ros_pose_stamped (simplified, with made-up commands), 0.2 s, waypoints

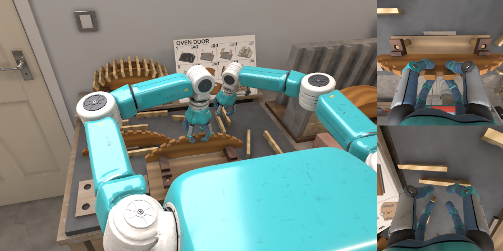R 637 -124 902, 25 -2 -97, -64 75 -18, 37, tips 0 -25 123, 25 0 123, 0 25 123, -25 0 123. L 417 57 981, -2 0 -100, 70 -71 -2, 32, tips 0 23 123, 23 0 123, 0 -23 123, -23 0 123. Base. Camera -180 244 1551, 74 -19 -64, -23 -97 3
right_pose: {position: {x: 0.6368, y: -0.1241, z: 0.9023}, orientation: {x: -0.352, y: 0.927, z: -0.053, w: 0.114}}
right_gripper: {position: 0.0366}
right_thumb: {thumb_x: 0.0000, thumb_y: -0.0248, thumb_z: 0.1229}
right_index: {index_x: 0.0248, index_y: 0.0000, index_z: 0.1230}
right_middle: {middle_x: 0.0000, middle_y: 0.0253, middle_z: 0.1234}
right_ring: {ring_x: -0.0252, ring_y: 0.0000, ring_z: 0.1232}
left_pose: {position: {x: 0.4167, y: 0.0569, z: 0.9811}, orientation: {x: -0.926, y: -0.378, z: 0.011, w: 0.006}}
left_gripper: {position: 0.0324}
left_thumb: {thumb_x: 0.0000, thumb_y: 0.0228, thumb_z: 0.1233}
left_index: {index_x: 0.0228, index_y: 0.0000, index_z: 0.1232}
left_middle: {middle_x: 0.0000, middle_y: -0.0229, middle_z: 0.1227}
left_ring: {ring_x: -0.0229, ring_y: 0.0000, ring_z: 0.1229}
base: {forward: 0.0000, left: 0.0000, turn_left: 0.000}

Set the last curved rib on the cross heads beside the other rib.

right_pose: {position: {x: 0.6367, y: -0.1241, z: 0.9024}, orientation: {x: -0.352, y: 0.927, z: -0.053, w: 0.114}}
right_gripper: {position: 0.0370}
right_thumb: {thumb_x: 0.0000, thumb_y: -0.0250, thumb_z: 0.1229}
right_index: {index_x: 0.0251, index_y: 0.0000, index_z: 0.1231}
right_middle: {middle_x: 0.0000, middle_y: 0.0256, middle_z: 0.1235}
right_ring: {ring_x: -0.0256, ring_y: 0.0000, ring_z: 0.1233}
left_pose: {position: {x: 0.4190, y: 0.0600, z: 1.0100}, orientation: {x: -0.926, y: -0.379, z: 0.010, w: 0.006}}
left_gripper: {position: 0.0321}
left_index: {index_x: 0.0227, index_y: 0.0000, index_z: 0.1233}
left_middle: {middle_x: 0.0000, middle_y: -0.0234, middle_z: 0.1227}
left_ring: {ring_x: -0.0231, ring_y: 0.0000, ring_z: 0.1228}
